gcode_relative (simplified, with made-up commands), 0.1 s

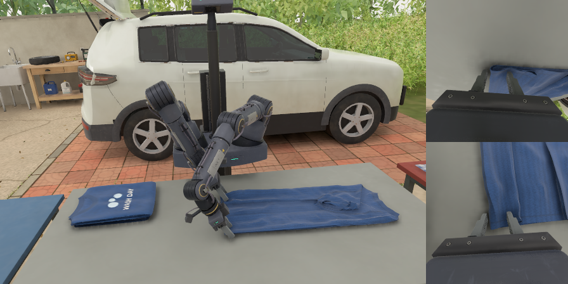R 318 -9 18, 11 50 -86, 99 -7 8, 43. L 556 -22 18, -8 50 -86, -100 -2 8, 43. Base. Camera 1470 -131 747, -92 7 -38, 9 99 -5

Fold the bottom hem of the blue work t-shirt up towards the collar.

T1 G91 G1 X0.7 Y-0.1 Z-0.1 A0.0 B0.0 C0.0 S33.1
T2 G91 G1 X-1.3 Y-0.5 Z0.0 A0.0 B0.0 C0.0 S33.3
